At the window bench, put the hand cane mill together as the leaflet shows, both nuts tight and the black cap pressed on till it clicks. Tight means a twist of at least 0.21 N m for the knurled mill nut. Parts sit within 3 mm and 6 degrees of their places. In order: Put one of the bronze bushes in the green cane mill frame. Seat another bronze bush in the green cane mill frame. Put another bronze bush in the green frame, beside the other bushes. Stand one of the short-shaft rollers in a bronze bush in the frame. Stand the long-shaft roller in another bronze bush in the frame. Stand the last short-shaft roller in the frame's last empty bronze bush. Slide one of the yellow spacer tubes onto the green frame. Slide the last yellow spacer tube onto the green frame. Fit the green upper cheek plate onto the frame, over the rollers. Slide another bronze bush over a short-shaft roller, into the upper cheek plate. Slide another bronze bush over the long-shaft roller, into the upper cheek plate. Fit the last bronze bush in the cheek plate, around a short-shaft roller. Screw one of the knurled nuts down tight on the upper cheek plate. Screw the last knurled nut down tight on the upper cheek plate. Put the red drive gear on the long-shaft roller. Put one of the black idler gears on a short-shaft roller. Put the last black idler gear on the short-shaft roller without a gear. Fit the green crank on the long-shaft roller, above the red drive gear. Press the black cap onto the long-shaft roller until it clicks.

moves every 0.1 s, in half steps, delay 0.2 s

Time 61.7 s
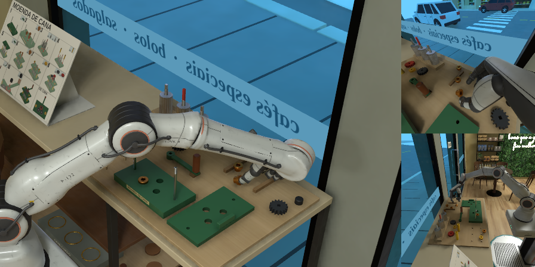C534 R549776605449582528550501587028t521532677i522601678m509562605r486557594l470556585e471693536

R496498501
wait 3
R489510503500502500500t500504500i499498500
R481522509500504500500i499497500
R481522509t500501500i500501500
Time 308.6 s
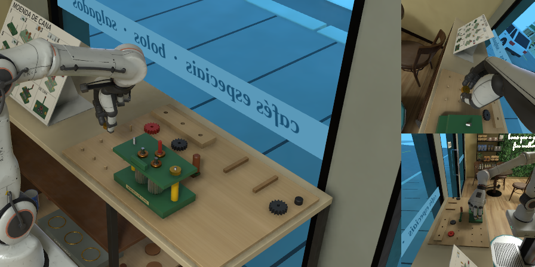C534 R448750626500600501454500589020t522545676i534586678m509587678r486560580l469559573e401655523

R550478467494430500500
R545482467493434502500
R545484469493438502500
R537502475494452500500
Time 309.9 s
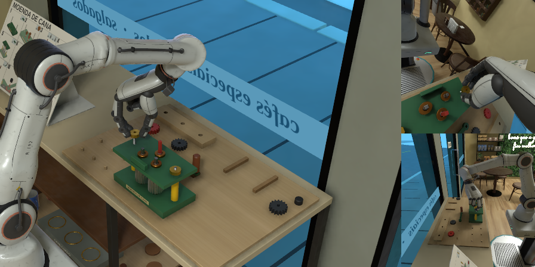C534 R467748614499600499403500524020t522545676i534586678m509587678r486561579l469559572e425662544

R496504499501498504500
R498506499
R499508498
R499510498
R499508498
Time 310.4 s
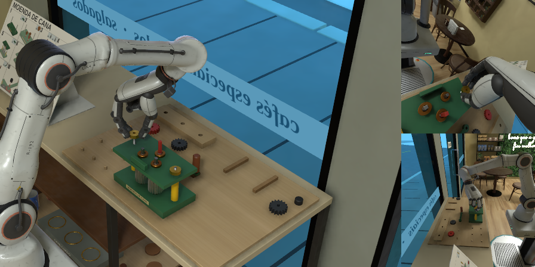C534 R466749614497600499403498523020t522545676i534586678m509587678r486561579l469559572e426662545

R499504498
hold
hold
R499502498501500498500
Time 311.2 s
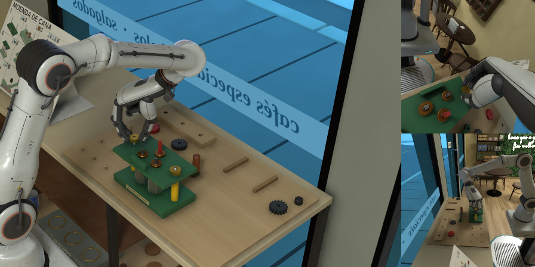C534 R466752614498600499403498524020t522545676i534586678m509587678r486561579l469559572e426662545

R499500498500562500500
R499500498502582499500
R499500498502594499500
R499500498502598499500
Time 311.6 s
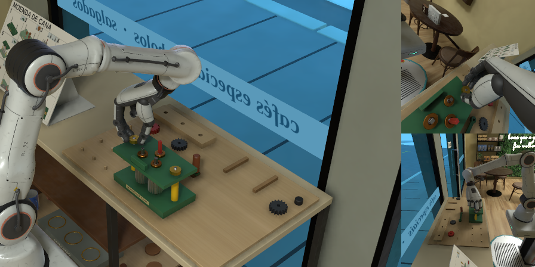C534 R466753614499600497416501554020t522544677i534585678m509586678r486561579l469559572e422660540

R499500498503596497500
R499500498503586497500t499524493i498490497m499486494
R499500498503578497500
R499500498501566496500
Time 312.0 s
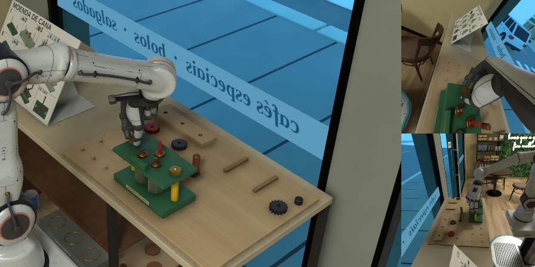C534 R466753614498600498472502596020t522544677i534585678m509586678r486561579l469559572e406655527

R499500498501560496500
R499500498501552496500
R499500498501546496500
R499500498501542498500
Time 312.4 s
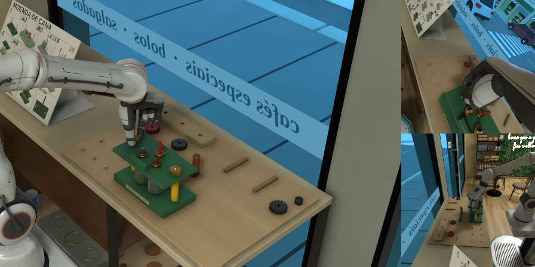C534 R466753614498600499521502598020t520544677i534585678m508586678r486561579l469559572e393655516

R499500498501540498500
R501500498499538498500
R499500498499536498500
R499500498499534498500
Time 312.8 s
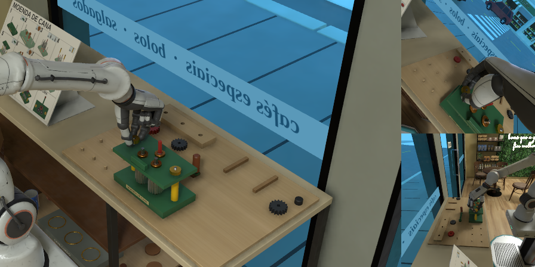C534 R466753614499600499548501588020t520544677i534585678m508586678r486561579l469559572e389656510

R501500498500534500500
R501500498500536500500
R499500498498536499500
R499500498498536499500
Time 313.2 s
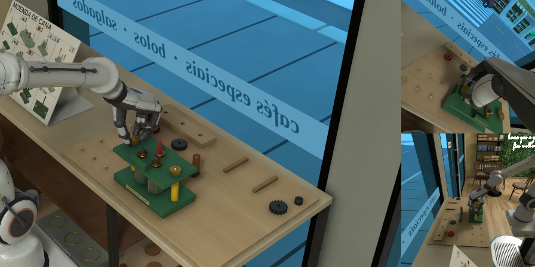C534 R466753614499600500572501570020t520544677i534585678m508586678r486561579l469559572e389656507

R501500498498538499500
R501500498498542499500
R500500500498548499500
R501500498498562499500
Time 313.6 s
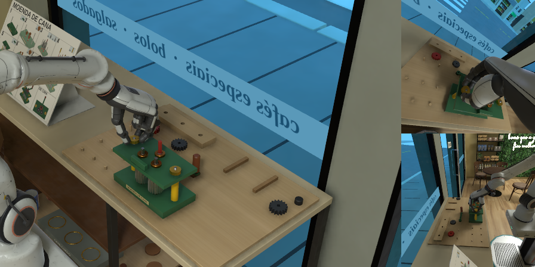C534 R466753614500600500588500547020t520545677i534585678m508586678r486561579l469559572e391656507

R501500498498574499500
R500502500498586499500
R501500498498594501500
R501500498498594501500
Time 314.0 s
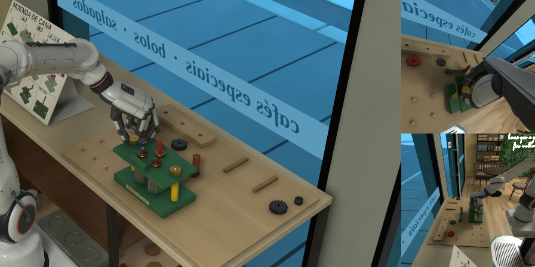C534 R466753614501600500600499499020t520544677i534585678m508586678r486561579l469559572e397655515

R501502498498592501500
R501500498499592504500
R501500498499594504500
R501502498499598504500
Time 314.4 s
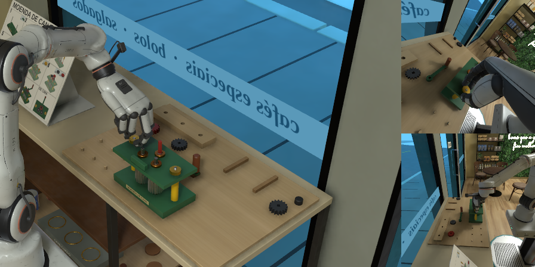C534 R466753614502600500575499434020t520544677i534585678m508586678r486561579l469559572e404656536

R501500498499598504500t501523492i498490496m500485493
R501500498499598504500
R499500498501596502500
R499500498501598502500
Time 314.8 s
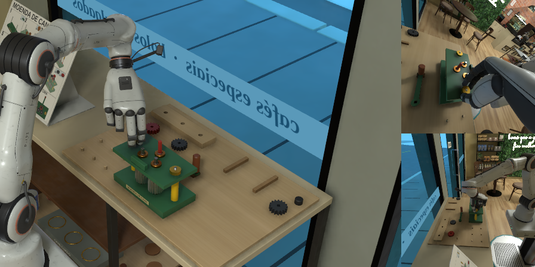C534 R466753614502600499510499401020t520544677i534585678m509586678r486561579l469559572e414662554

R501500498503600503500
R501500498503598503500
R501500498503594503500
R501498498503582503500
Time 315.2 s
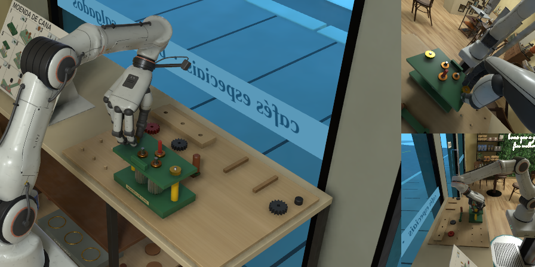C534 R466753614502600498440499420020t521544676i534585678m509586677r486561579l469559572e424668560

R499498498504564501500
R499498498502536499500
hold
R501498498504500501500
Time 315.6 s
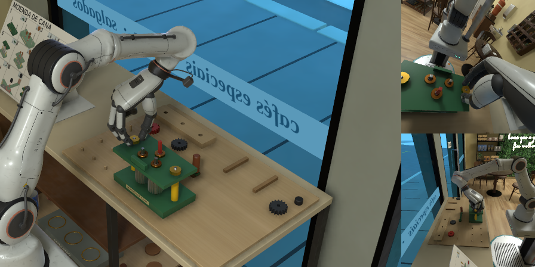C534 R466753614500600497407499464020t521544676i534585678m509586677r486561579l469559572e429667556

hold
Rt501519495i498492498m499489495
Rt500507498i499497499m500496498
Rt500499500i500501500m500501500
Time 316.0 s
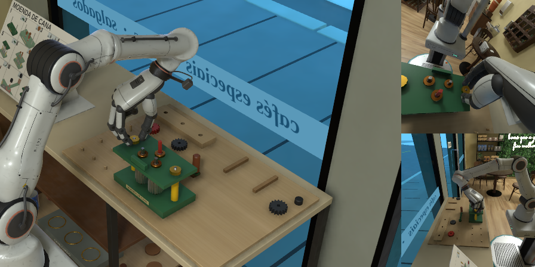C534 R466753614500600499406499466020t521544676i534585678m509586677r486561579l469559572e429667555

Rt500499500
Rt500498500i500501500m500501500
Rt500498500i500502500m500502500
R501496498500496500500t500495500i500506500m500506500r500499501l500499501
R499494498500470500500i500508500m500508500r500498506l501497504
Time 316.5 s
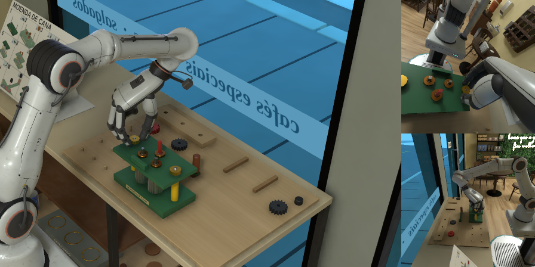C534 R466753614500600499406499466024t521542677i534587678m509588678r486561579l469559572e429667555

R499490498500438500500m500505500r500498505l500498504
R498490499498416499500i500502500r500498509l501498508
R498490499499406498500r500500506
R496494499499404498500r500500505l501500504
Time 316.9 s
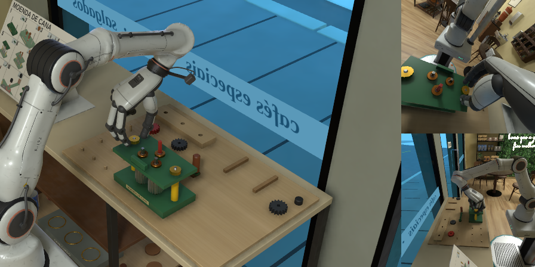C534 R466752614500600500416500445037t521538677i534595678m509595678r486559584l469557576e428667557

R499496498496402499500r500500503l501500502
R501498498496402499500r500500503l500500502
R499498498499404498500t500501500r500499502l500500502
R497496497499402498500r500499502l500500502
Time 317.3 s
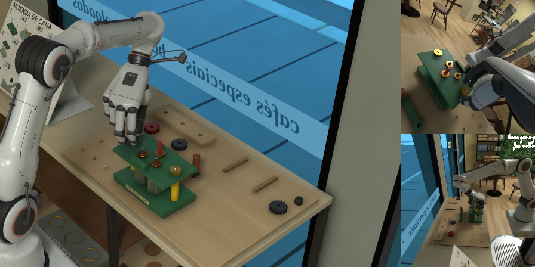C534 R466751614500600500473500404037t521537677i534595678m509595678r486558591l469556582e420666559

R499496498499402498500l501499501
R501496498499402498500
R499496496501404498500
R497496495501402498500
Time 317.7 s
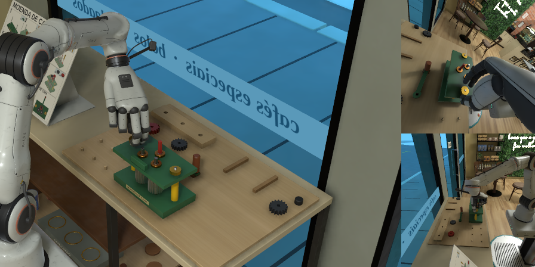C534 R466751615500600499545499411036t521538677i534595678m509595678r486557593l469556584e410660549

R499496496502402499500
R499498498502402499500
R499498498502404499500
R497498497502410499500
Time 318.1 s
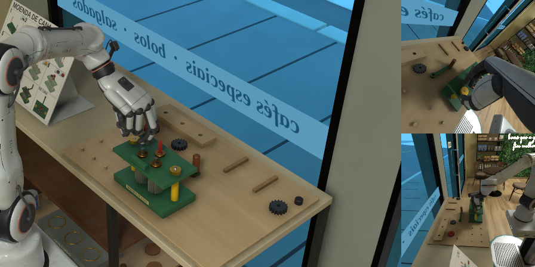C534 R467751614500600499593500464036t521538677i534595678m509595678r486557594l470555584e402655529

R497496495502418499500
R499496498504428499500
R501498498504438501500
R501498498504448501500
